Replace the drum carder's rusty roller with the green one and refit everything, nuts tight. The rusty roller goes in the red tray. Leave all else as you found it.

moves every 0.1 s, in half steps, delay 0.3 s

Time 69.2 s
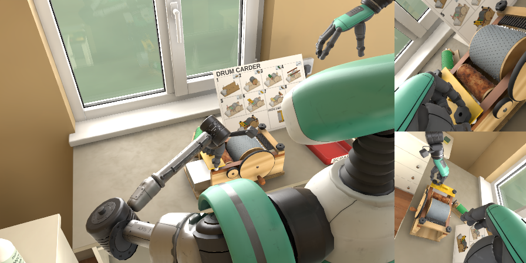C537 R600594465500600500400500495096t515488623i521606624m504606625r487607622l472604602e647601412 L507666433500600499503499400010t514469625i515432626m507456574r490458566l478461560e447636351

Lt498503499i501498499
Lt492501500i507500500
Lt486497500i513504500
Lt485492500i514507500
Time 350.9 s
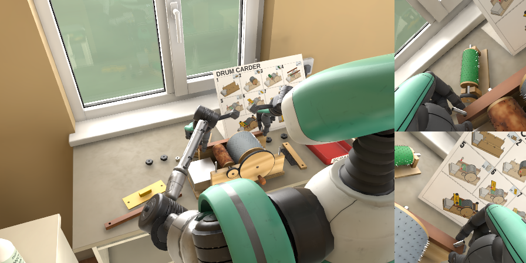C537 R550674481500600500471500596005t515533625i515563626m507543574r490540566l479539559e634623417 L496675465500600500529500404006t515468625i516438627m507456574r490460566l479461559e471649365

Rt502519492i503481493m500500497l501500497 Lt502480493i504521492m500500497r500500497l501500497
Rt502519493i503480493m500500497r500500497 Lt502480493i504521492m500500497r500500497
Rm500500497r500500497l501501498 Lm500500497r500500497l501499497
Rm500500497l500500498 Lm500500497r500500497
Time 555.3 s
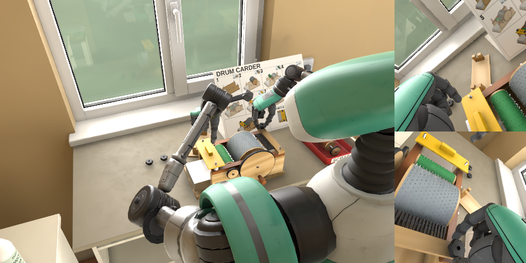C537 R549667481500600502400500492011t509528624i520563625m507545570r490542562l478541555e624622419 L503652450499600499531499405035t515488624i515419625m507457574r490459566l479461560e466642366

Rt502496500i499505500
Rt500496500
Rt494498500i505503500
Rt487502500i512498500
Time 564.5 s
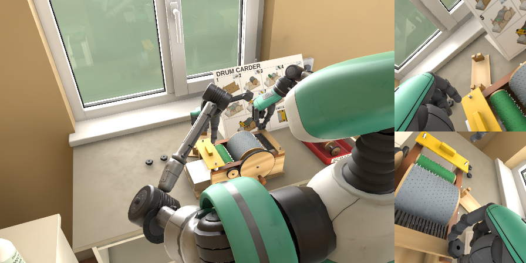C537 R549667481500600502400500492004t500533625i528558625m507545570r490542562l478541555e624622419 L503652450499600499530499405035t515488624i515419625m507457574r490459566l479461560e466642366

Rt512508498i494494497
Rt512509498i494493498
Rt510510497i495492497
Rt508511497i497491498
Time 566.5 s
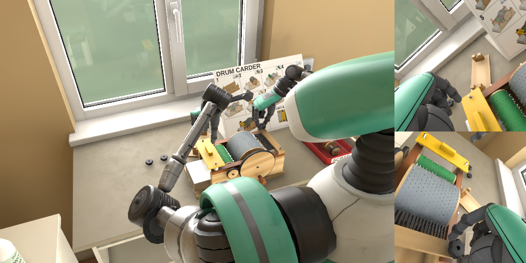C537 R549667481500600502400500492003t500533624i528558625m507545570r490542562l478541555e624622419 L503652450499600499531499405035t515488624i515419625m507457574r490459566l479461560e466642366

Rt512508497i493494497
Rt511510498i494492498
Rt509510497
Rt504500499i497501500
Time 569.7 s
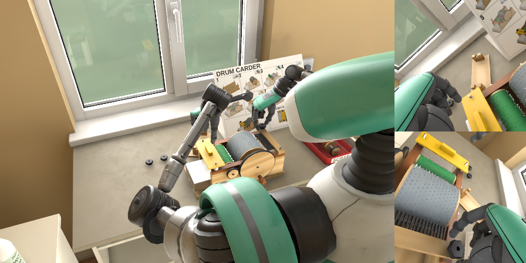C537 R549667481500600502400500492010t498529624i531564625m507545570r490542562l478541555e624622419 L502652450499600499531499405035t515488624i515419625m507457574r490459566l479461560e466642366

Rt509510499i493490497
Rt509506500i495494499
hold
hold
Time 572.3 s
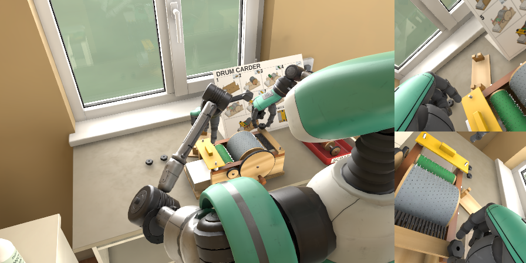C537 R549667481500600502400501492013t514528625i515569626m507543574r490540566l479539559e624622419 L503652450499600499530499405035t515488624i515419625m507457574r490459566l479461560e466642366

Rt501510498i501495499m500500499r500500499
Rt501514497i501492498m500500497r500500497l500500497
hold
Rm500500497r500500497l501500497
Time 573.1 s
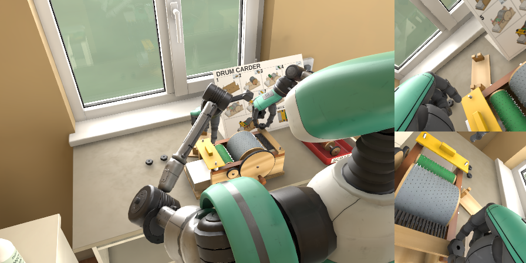C537 R549667481500600502400500492011t514529625i515566626m507544570r490540562l479540556e624622419 L503652450499600499530499405035t515488624i515419625m507457574r490459566l479461560e466642366

hold
Rm500500497r500501498l500501498
hold
hold
Rm500501498r500501499l500501499
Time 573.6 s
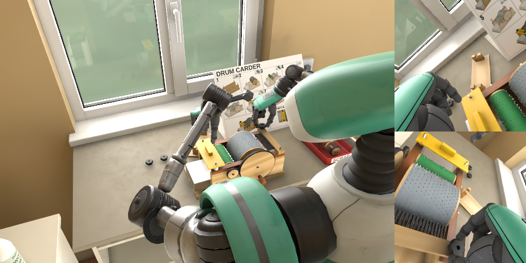C537 R549667481500600502400500492011t514529625i515566626m507544566r490540558l479540553e624622419 L503652450499600499531499405035t515488624i515419625m507457574r490459566l479461560e466642366

hold
hold
Rr499501499
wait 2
Rt501504499i501496499m500500501r500499501l500500501
Rt500496500i500504500m500500502r501499502l500499502
Rt498496500i502505500m500500503r501499503
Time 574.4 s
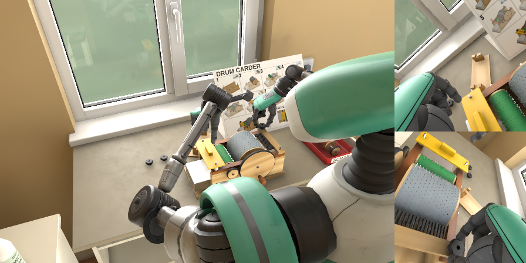C537 R549667481500600502400500492012t514528625i515566626m507545563r490542557l478542551e624622419 L503652450499600499531499405035t515488624i515419625m507457574r490459566l479461560e466642366

Rt493498500i507503500m500500503r500500503l501499502
Rt487503500i512498500
Rt485507500i514493500m500500502r500500502l501500502
Rt490509499i509492500
Rt498509499i502492499l500500501
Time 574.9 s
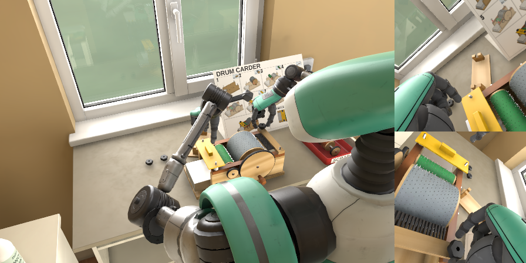C537 R549667481500600502400500492017t507525625i523569626m507545566r490541560l479540554e624622419 L502652450499600499531499405035t515488624i515419625m507457574r490459566l479461560e466642366

Rt506510500i496490498m500500501r500500501
Rt509511500i494490498
Rt510507501i496494499l500500501
Rt509507500i496495498m500500501
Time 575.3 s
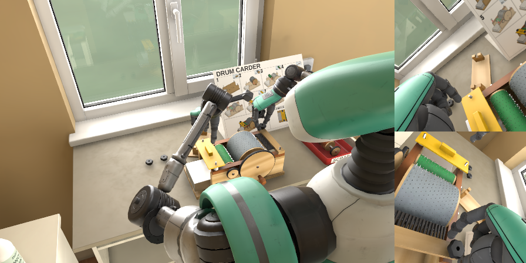C537 R549667481500600502400500492003t499533625i530559625m507545568r491541561l479540555e624622419 L503652450499600499531499405035t515488624i515419625m507457574r490459566l479461560e466642366

Rt510507499i495495498r500500501
Rt511507499i494496498
Rt512507498i493496498
Rt512508497i493495497
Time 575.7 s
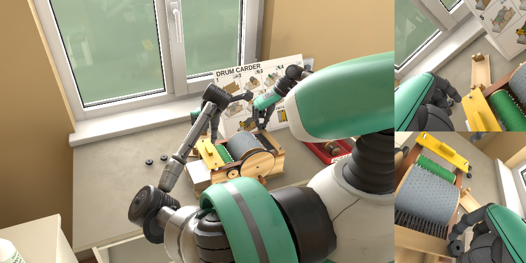C537 R549667481500600502400500492005t501532625i527560625m507545569r491541562l478540556e624622419 L503652450499600499530499405035t515488624i515419625m507457574r490459566l479461560e466642366

Rt512509497i494494497
Rt511511497i495492497
Ri497492498
Rt504500500i498502501
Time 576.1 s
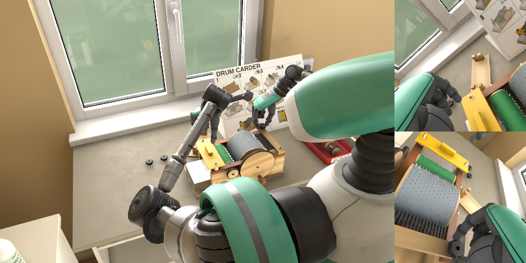C537 R549667481500600502400500492011t511528625i518565625m507545569r491541563l478540556e624622419 L503652450499600499531499405035t515488624i515419625m507457574r490459566l479461560e466642366

Rt502497500i499505501
Rt502496500i500505500
Rt497498500i504503500
Rt489502500i511499500
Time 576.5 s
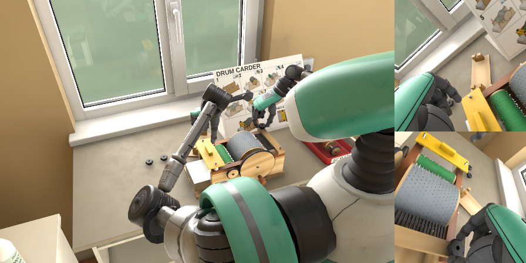C537 R549667481500600502400500492015t515526625i515567626m507545569r491541563l478540556e624622419 L503652450499600499531499405035t515488624i515419625m507457574r490459566l479461560e466642366

Rt484506500i515495500
Rt485508499i513492499m500500501
Rt494509499i506492499
Rt503510500i498491499
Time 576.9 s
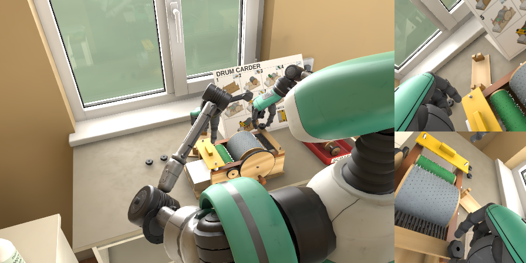C537 R549667481500600502400500492015t505526626i526568626m507545569r491541563l478540556e624622419 L502652450499600499531499405035t515488624i515419625m507457574r490459566l479461560e466642366

Rt508511500i494490498
Rt510508500
Ri496495498
Rt509506499i495495498
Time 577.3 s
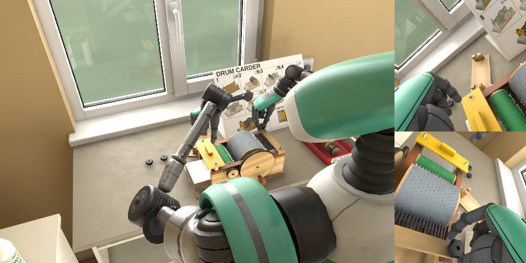C537 R549667481500600502400500492002t499534625i529558625m507545570r491541563l478540556e624622419 L503652450499600499530499405035t515488624i515419625m507457574r490459566l479461560e466642366

Rt510506499i494496498
Rt511507499i493495498
Rt512508498i493495498
Rt512509498i494494498
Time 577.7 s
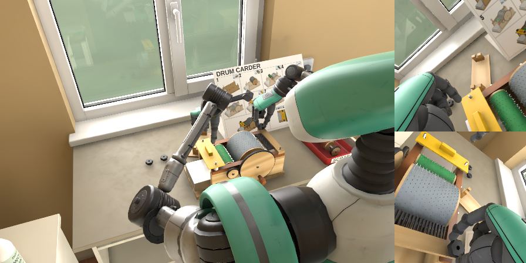C537 R549667481500600502400500492006t502531625i526561625m507545570r491541563l478540556e624622419 L503652450499600499531499405035t515488624i515419625m507457574r490459566l479461560e466642366

Rt512510497i495493497
Ri497492498
Rt505501499i497502500
Rt503498499i499504500
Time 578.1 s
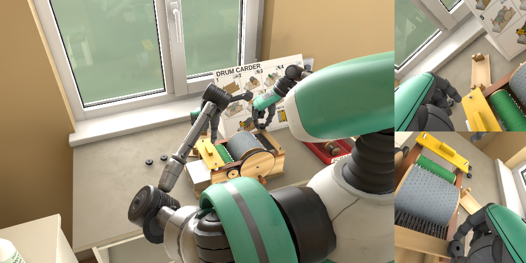C537 R549667481500600502400500492012t511528626i517564626m507545570r491541563l478540556e624622419 L503652450499600499531499405035t515488624i515419625m507457574r490459566l479461560e466642366

Rt502497500i499506500
Rt499498500i501504500
Rt491500500i507501500
Rt485504500i514496500
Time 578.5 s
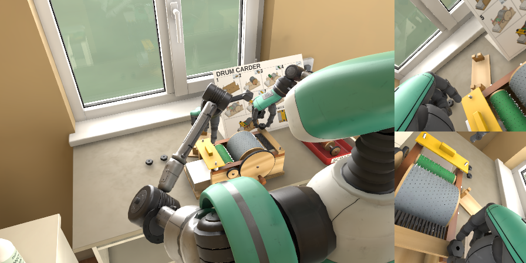C537 R549667481500600502400500492016t515525625i515569626m507545570r491541563l478540556e624622419 L503652450499600499531499405035t515488624i515419625m507457574r490459566l479461560e466642366

Rt484508500i515492500
Rt490509499i509492499
Rt500510499i501491499
Rt507511500i496490498
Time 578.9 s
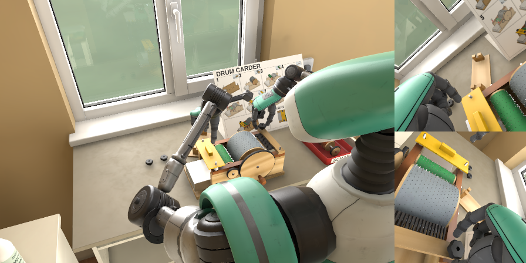C537 R549667481500600502400500492013t501527625i528567626m507545570r491541563l478540556e624622419 L502652450499600499531499405035t515488624i515419625m507457574r490459566l479461560e466642366

Rt509510500i494490498
Rt509507500i495494498
Rt509506500i495495498
Rt511506499i495496498
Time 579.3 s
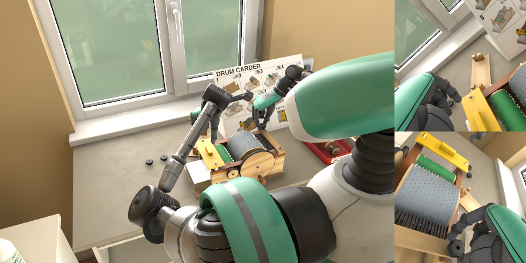C537 R549667481500600502400500492002t499534625i529558625m507545570r491541563l478540556e624622419 L503652450499600499530499405035t515488624i515419625m507457574r490459566l479461560e466642366

Rt511507499i494496498
Rt512507498i493495497
Rt512508498i493494498
Rt512510497i494493497
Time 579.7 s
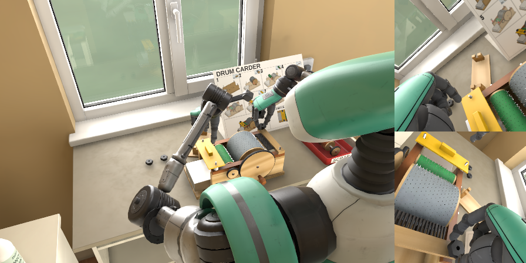C537 R549667481500600502400500492007t503531625i525561626m507545570r491541563l478540556e624622419 L503652450499600499531499405035t515488624i515419625m507457574r490459566l479461560e466642366

Rt510511497i496492498
Rt508512497
Rt504500499i499503500
Rt502496500i499505500
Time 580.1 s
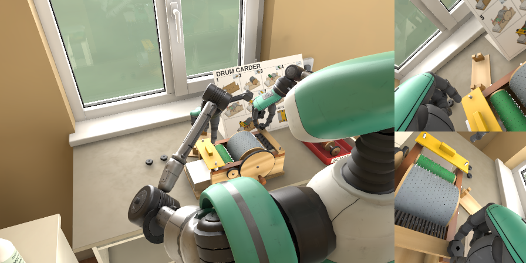C537 R549667481500600502400500492012t512528625i516565625m507545570r491541563l478540556e624622419 L503652450499600499531499405035t515488624i515419625m507457574r490459566l479461560e466642366

Ri500505500
Rt495498500i505503500
Rt487502500i512498500
Rt483507500i515494500
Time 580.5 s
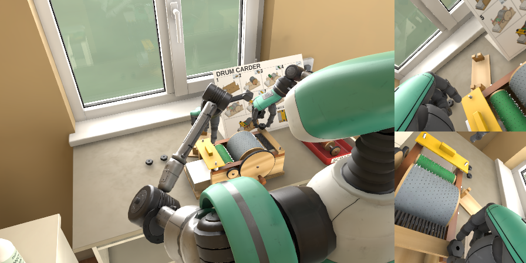C537 R549667481500600502400500492017t515525625i515569626m507545570r491541563l478540556e624622419 L503652450499600499531499405035t515488624i515419625m507457574r490459566l479461560e466642366

Rt487509499i511492500
Rt496509499i504492499
Rt504510500i497491499
Rt508511500i494490498
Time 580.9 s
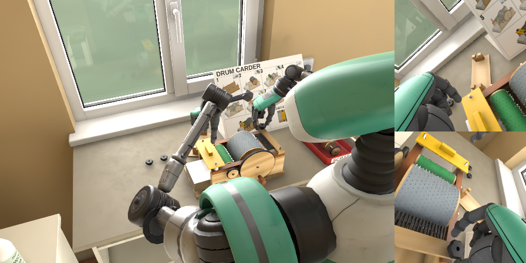C537 R549667481500600502400500492008t498531625i531563626m507545570r491541563l478540556e624622419 L503652450499600499531499405035t515488624i515419625m507457574r490459566l479461560e466642366

Rt510508500
Rt510507500i496495498
Rt510506500i496495498
Rt511506499i495495498
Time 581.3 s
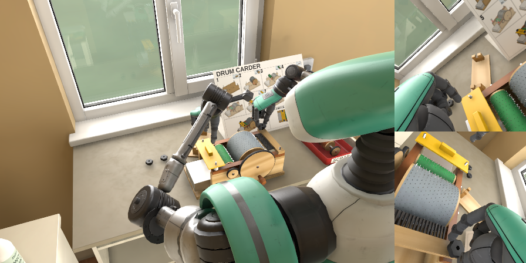C537 R549667481500600502400500492003t500534625i528559626m507545570r491541563l478540556e624622419 L503652450499600499530499405035t515488624i515419625m507457574r490459566l479461560e466642366

Rt512507498i494495497
Rt512508497i493495497
Rt512509497i493494497
Rt511510498i494493498
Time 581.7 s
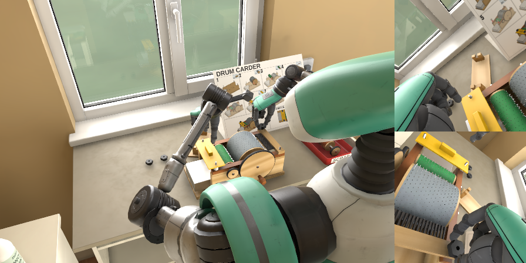C537 R549667481500600502400500492008t504530625i525562626m507545570r491541563l478540556e624622419 L503652450499600499531499405035t515488624i515419625m507457574r490459566l479461560e466642366

Rt509511497
Rt505501500i498502501
Rt503498500i499505500
Rt502496500i499505500
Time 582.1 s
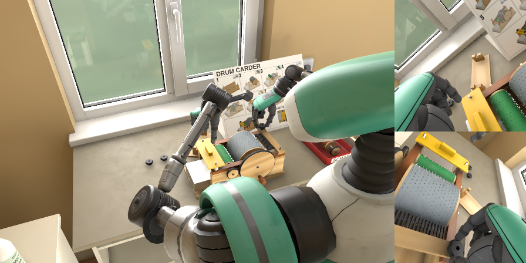C537 R549667481500600502400500492012t513528625i515565626m507545570r491541563l478540556e624622419 L503652450499600499531499405035t515488624i515419625m507457574r490459566l479461560e466642366

Rt497498500i502504500
Rt490501500i509500500
Rt484505500i515495500
Rt485508499i514492500
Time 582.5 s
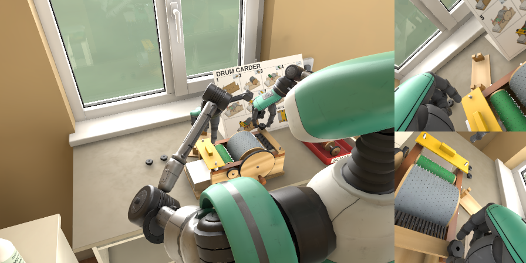C537 R549667481500600502400500492018t515524625i515570626m507545570r491541563l478540556e624622419 L502652450499600499531499405035t515488624i515419625m507457574r490459566l479461560e466642366

Rt492509499i507492499
Rt501510499i499491498
Rt508511500i495490498
Rt509511500i495491498
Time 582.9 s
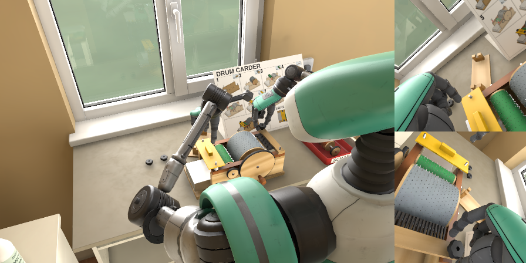C537 R549667481500600502400500492008t498531625i531563626m507545570r491541563l478540556e624622419 L503652450499600499531499405035t515488624i515419625m507457574r490459566l479461560e466642366

Rt510507500i496494499
Ri495495498
Rt510506499i494495498
Rt512506498i494495497
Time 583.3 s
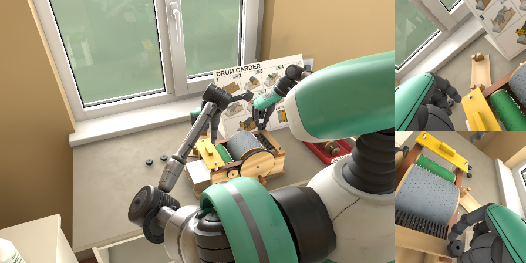C537 R549667481500600502400500492003t500534625i528559626m507545570r491541563l478540556e624622419 L503652450499600499530499405035t515488624i515419625m507457574r490459566l479461560e466642366

Rt512508498i493495497
Rt512509497i493494497
Rt512510498i494493498
Rt510511497
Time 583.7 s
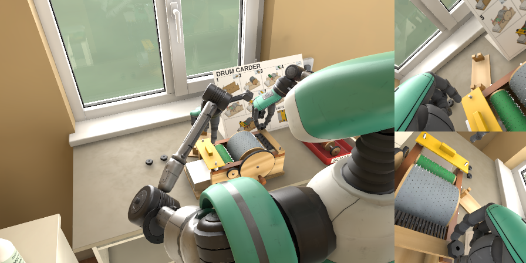C537 R549667481500600502400500492009t506529625i523563625m507545570r491541563l478540556e624622419 L503652450499600499531499405035t515488624i515419625m507457574r490459566l479461560e466642366

Rt508512497i499492498
Rt503499499i498503500
Rt502496500i499506500
Rt500497500i500505500
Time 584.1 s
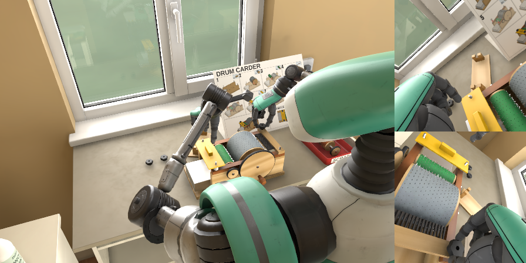C537 R549667481500600502400500492012t514528625i515565626m507545570r491541563l478540556e624622419 L503652451499600499531499405035t515488624i515419625m507457574r490459566l479461560e466642366

Rt493499500i506502500
Rt486503500i513497500
Rt484507500i516493500
Rt489509499i511492499
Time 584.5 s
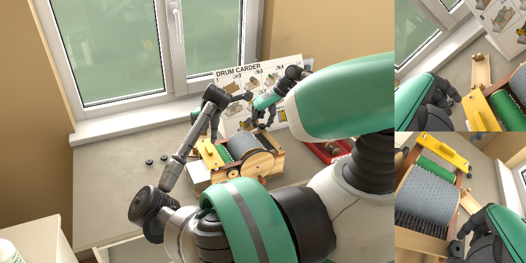C537 R549667481500600502400500492018t513524625i516570626m507545570r491541563l478540556e624622419 L502652450499600499531499405035t515488624i515419625m507457574r490459566l479461560e466642366

Rt498510499i503492499
Rt506510500i496491499
Rt508511500i493490498
Rt509507500i495494498
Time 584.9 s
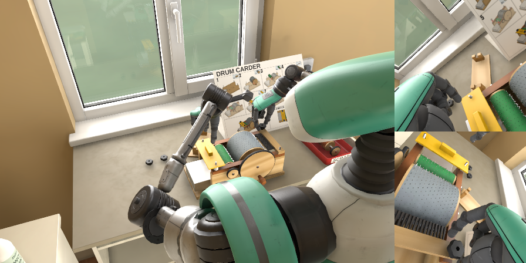C537 R549667481500600502400500492005t498533625i532562625m507545570r491541563l478540556e624622419 L503652450499600499531499405035t515488624i515419625m507457574r490459566l479461560e466642366

Rt509507500i496495498
Rt510506499i495495498
Rt511506499i494496498
Rt512507498i494495498
